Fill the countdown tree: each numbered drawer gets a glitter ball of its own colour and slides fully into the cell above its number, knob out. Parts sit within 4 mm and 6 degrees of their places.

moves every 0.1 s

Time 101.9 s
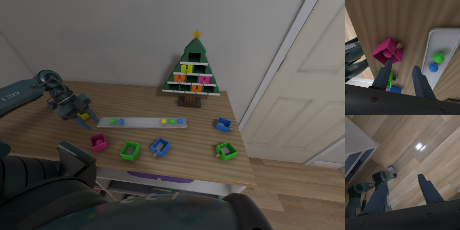C543 R618600234500600500576500435060e608504172 L413608342540591488526501597040e375553279 E526543

L485510517493545486500
Re500500501 L486512514492540489500e536479567
L490510510494530492500
L495509506495519495500
L497504503498509499500
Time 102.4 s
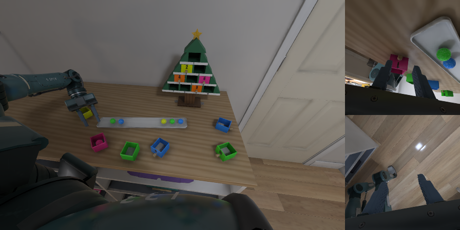C543 R618600234500600500576500435060e608504172 L406613350536577447583500556040e390545308 E526543

hold
hold
hold
L502504495500500500485
L505508489
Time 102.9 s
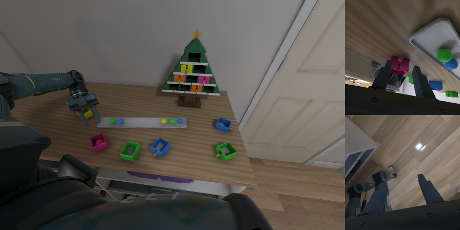C543 R618600234500600500576500435060e608504172 L406614349534577446585500553037e391545309 E526543

L509515482
L512520478
L511520480
L507516486
L504511492
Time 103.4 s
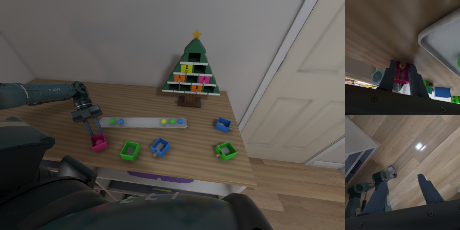C543 R618600234500600500576500435060e608504172 L411623340534577445585500553025e386546303 E526543

L502506496
L501503499
hold
L500500500
L500500500501500500483
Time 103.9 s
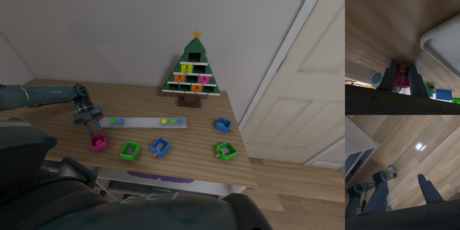C543 R618600234500600500576500435060e608504172 L412625339534577446584500553025e386546303 E526543

hold
L500500500500500500500
hold
hold
L500500500500500500497
L500500500500500500497
L500500500500500500497
L500500500500500500505
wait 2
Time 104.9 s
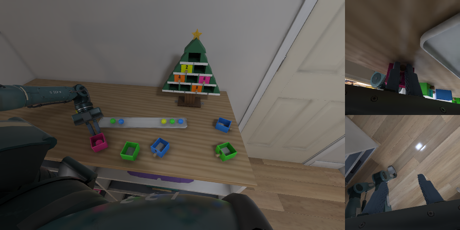C543 R618600234500600500576500435060e608504172 L412625339534577446584500553012e386546303 E526543

L503492501500498500500
L508484502500495500500
L518479505500490500500
L527479508500484500500
L533480510500480499500
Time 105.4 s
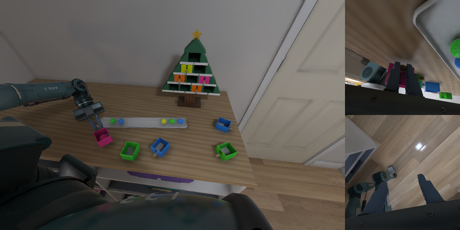C543 R618600234500600500576500435060e608504172 L419617341541577452576500565011e384546299 E526543

L536480510500479499500
L537479511500478499500
L537479512500478500500
L536480512499478500500
L536480512499477500500
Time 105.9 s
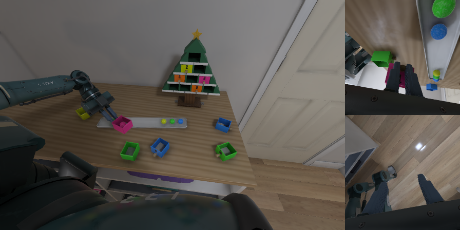C543 R618600234500600500576500435060e608504172 L438607347557577471545500589011e381546295 E526543

L535480512500477499500
L535479512500478499500
L535479512500478500500
L535480512500478500500
L534480512500478500500
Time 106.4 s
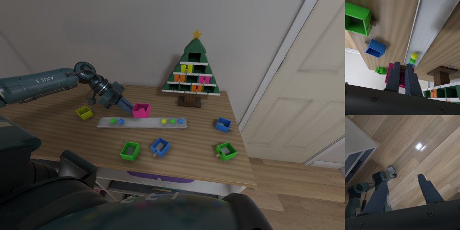C543 R618600234500600500576500435060e608504172 L457596354564577497505500600011e380545293 E526543

L534480512500478499500
L534480512500477499500
L533480512500477500500
L533479512500478500500
L533479513500478500500
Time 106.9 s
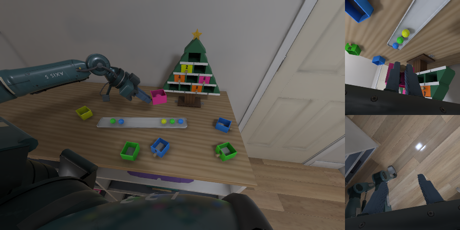C543 R618600234500600500576500435060e608504172 L476585360560577523465499594012e384543300 E526543

L532480512500477500500
L532480512500477499500e522484526
L531480512500478499500
L531479512500477499500
L531480511499477500500
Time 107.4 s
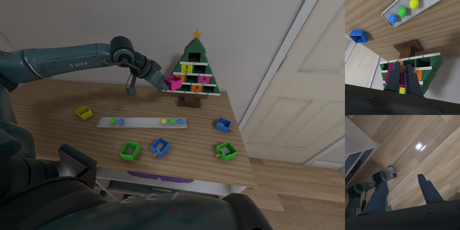C543 R618600234500600500576500435060e608504172 L493574367546577545431500572012e397535315 E526543

L531480511500477500500
L531480511500477499500
L531480511500478499500e548476521
L531479511500478500500
L530480511500478500500
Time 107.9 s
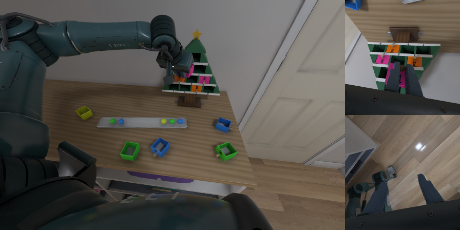C543 R618600234500600500576500435060e608504172 L509563373524577559408500539012e422523328 E526543

L528485514500480500500
L525490518500483500500
L518495517500488499500
L510499513501494499500
L504500507501498500500
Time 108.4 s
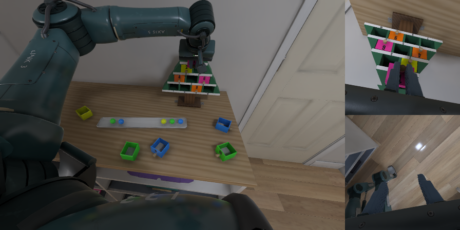C543 R617600234500600500576500435060e608504172 L521559381508577564401500513012e442518331 E526543

hold
L500500500500500500500
hold
hold
L500501502
L500501504
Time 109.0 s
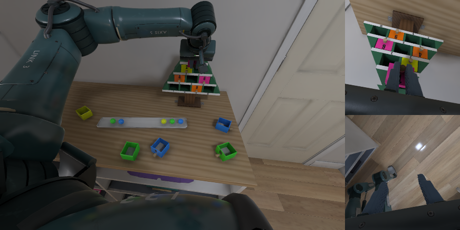C543 R618600234500600500576500435060e608504172 L521559382508576564401500512012e443518331 E526543

L501501505
L501501505
L501501505
L500500505
L500500505
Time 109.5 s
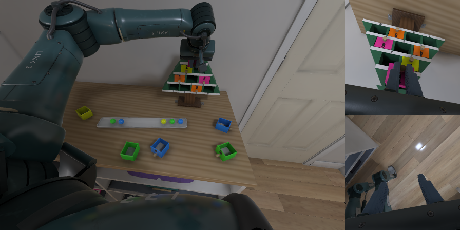C543 R618600234500600500576500435060e608504172 L521559385508577564401500512012e444519332 E526543

L501500505
L501500504
L500500503
hold
hold
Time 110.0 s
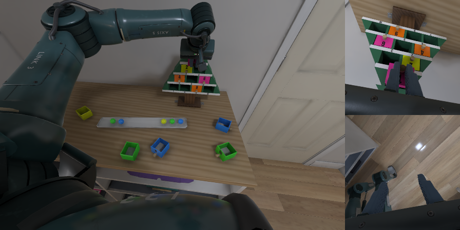C543 R618600234500600500576500435060e608504172 L521559386508576564401500512012e444519332 E526543

hold
L501500504
L501500508
L502500514
L503500519
L504500521
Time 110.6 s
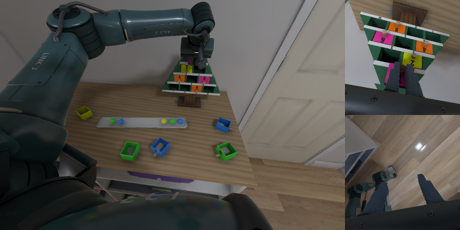C543 R618600234500600500576500435060e608504172 L522559392508577564401500512012e447521332 E526543

L503501520500500500510
L502501517500500499508
L502500514
L501499510500500500500
L501500505
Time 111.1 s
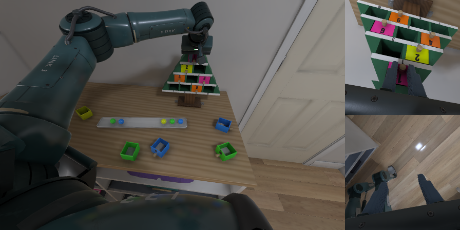C543 R618600234500600500576500435060e608504172 L523560400508577563401500512020e451522333 E526543

hold
hold
hold
L498501494
L495502486e489493498
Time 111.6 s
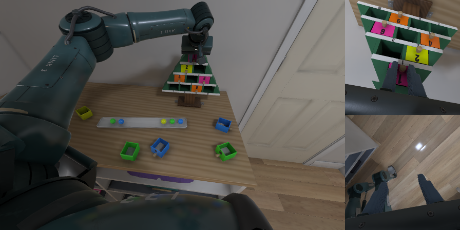C543 R618600234500600500576500435060e608504172 L523560399508577563401500512020e450522333 E526543

L485506479498498501500e481494498
L472511476496495501500
L455521478492492500500
L442528482490490500515
L435531483488488500500
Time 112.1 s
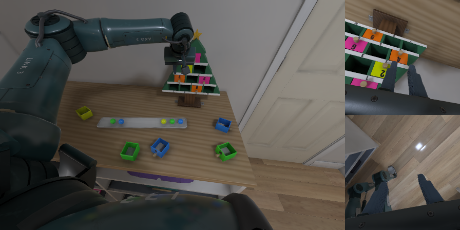C543 R618600234500600500576500435060e608504172 L502570388500584555400501500027e434523331 E526543

L434532482488488500500
L434532482488488500500
L434532481488488499500e452515481
L435531482488488498500e455515478
L436531482488488498500e457517475
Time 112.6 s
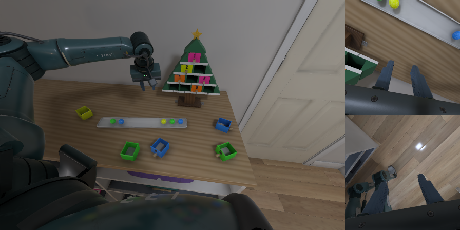C543 R618600234500600500576500435060e608504172 L467586378493594535403501478035e408532323 E526543

L436531482488488498500e459518472
L436531482489488497500e462517469
L437531482489488496500
L439530483490489496500
L443534484490490497500
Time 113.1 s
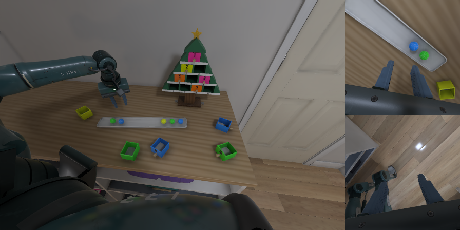C543 R618599234500600500576500435060e608504172 L433602368494599514410501457035e388541306 E526543

L451537487492491497500
L467531492495494497500
L482520496497497499500
L493510498
L498503500500499500500
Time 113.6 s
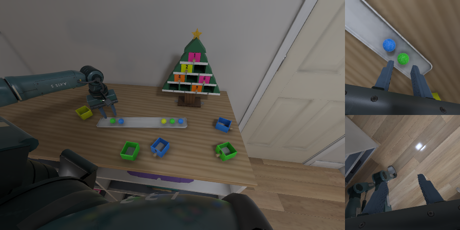C543 R618600234500600500576500435060e608504172 L421614365496600506413500450035e383544299 E526543

hold
hold
L501507500
L501515499499500500500
L501522499
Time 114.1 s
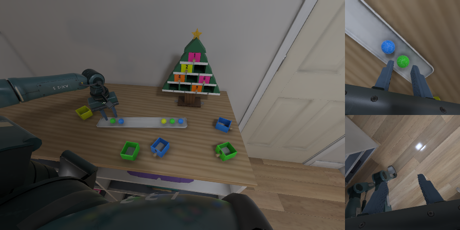C543 R618600234500600500576500435060e608504172 L421617365496600506414500450035e383545299 E526543

L500523500
L500518500
L500511500
L500505501
hold
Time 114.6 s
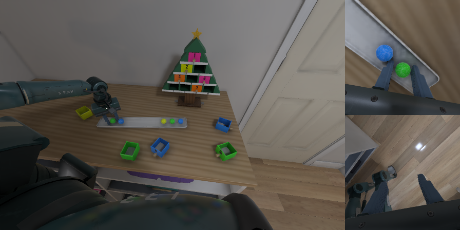C543 R618600234500600500576500435060e608504172 L421625365496600506414500450035e385545301 E526543

hold
L500499500500500500497
hold
L500500500500500500497
L500500500
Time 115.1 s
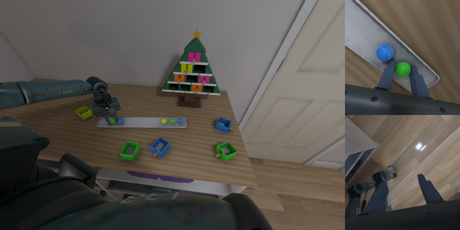C543 R618600234500600500576500435060e608504172 L421625365496600506414500450029e385545301 E526543

L500500500500500500497
hold
L500500500500500500497
hold
L500500500500500500497
hold
L500500500500500500497
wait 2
L501492499
L502483498500502500500
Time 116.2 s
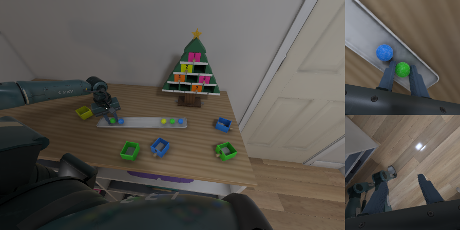C543 R618600234500600500576500435060e608504172 L421624364496600506414500450027e385545301 E526543

L505477493500509500500
L510478486500519500500
L518483476499534500500
L524489468498546500500
L528491464498553500500
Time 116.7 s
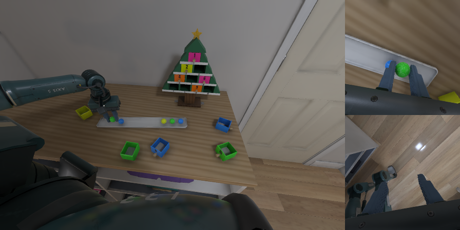C543 R618600234500600500576500435060e608504172 L428614355499600506400500494027e381545295 E526543

L529492462498555500500
L529492462498555501500
L529492462498556501500
L528492463499556501500
L528492462499556501500
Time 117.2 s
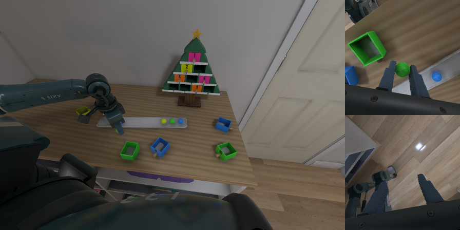C543 R618600234500600500576500435060e608504172 L444610335502600502444499583027e380545293 E526543

L527493464499553501500
L524496468499547502500
L518501477499534501500
L511505486499521500500
L505505493499511500500
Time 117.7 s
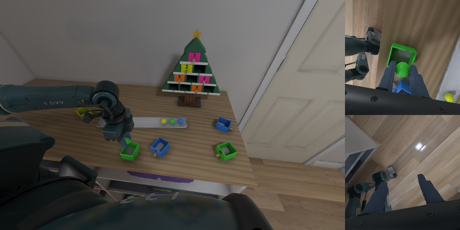C543 R618600234500600500576500435060e608504172 L455609320500600500514500599027e383545298 E526543

hold
hold
hold
L500506500
L500513500
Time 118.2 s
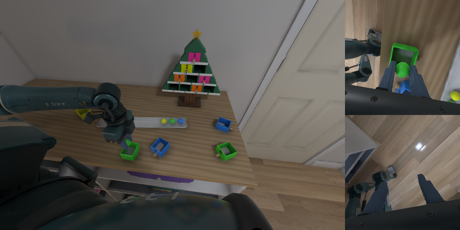C543 R618600234500600500576500435060e608504172 L455610320500600500517500598027e383545299 E526543

L500520501
L501523501501500500500
L500523500
L500520500
L500514500
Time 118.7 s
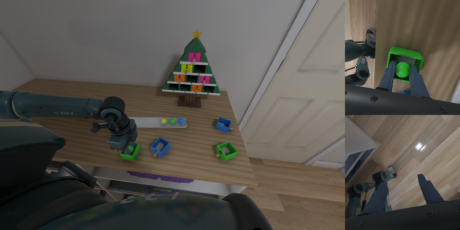C543 R618600234500600500576500435060e608504172 L455621320500600500517500598027e385546301 E526543

L500508500500500500504
L500504500
hold
L500500500
hold
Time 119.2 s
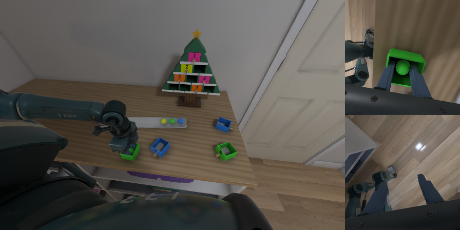C543 R618600234500600500576500435060e608504172 L455623320500600500517500598031e385547302 E526543

hold
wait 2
L500493500
L500486500
L500479500
L500477500499499500500
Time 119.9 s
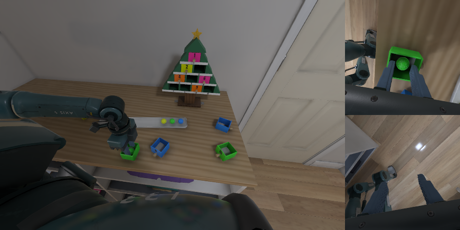C543 R618600234500600500576500435060e608504172 L455618320500600500517500598031e384546301 E526543

L500483502500495502500
L500491505500489504500
L500497511500476509500
L499500516499463513509
L500501517496455515500e528498533
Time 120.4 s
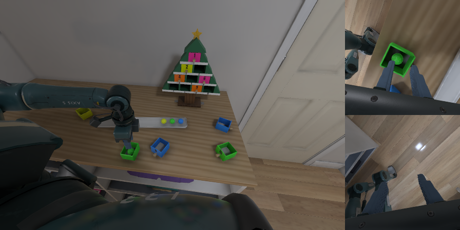C543 R618600234500600500576500435060e608504172 L455613324488599497483501599036e390546308 E526543

L500501517494451516500e528497530
L501500517491450516500e526500525
L503500515488451514500e523502520
L505500514487454510500e517502514
L505500513488459507500e512503509
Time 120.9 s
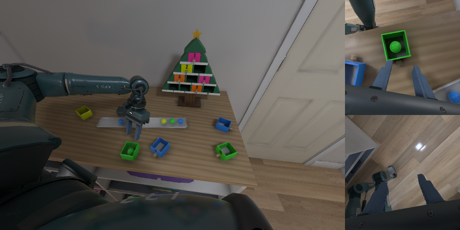C543 R618600234500600500576500435060e608504172 L456614332480590462413501549040e402546320 E526543

L505500510490469504500e507503505
L503500506494481502500
L502500503497491501500
hold
L500500500
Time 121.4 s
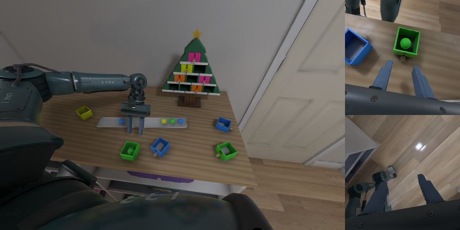C543 R618600234500600500576500435060e608504172 L458614336491585448402500517040e404547322 E526543

hold
L499501499501500500486
L498508496
L497516492500499500500
L497523488
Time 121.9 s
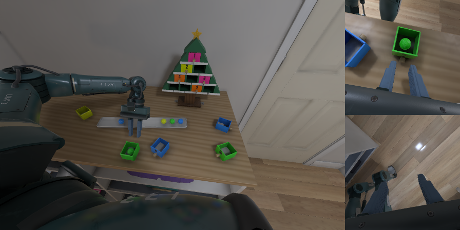C543 R618600234500600500576500435060e608504172 L457617334491585448401500517026e403548321 E526543

L497525487500499500500
L498520491
L499511495
L500504498
hold
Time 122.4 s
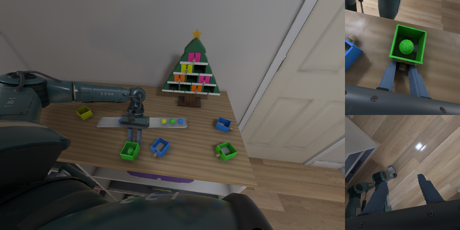C543 R618600234500600500576500435060e608504172 L456625330491585448401500516026e403550320 E526543

hold
L500500500500500500483
hold
hold
hold
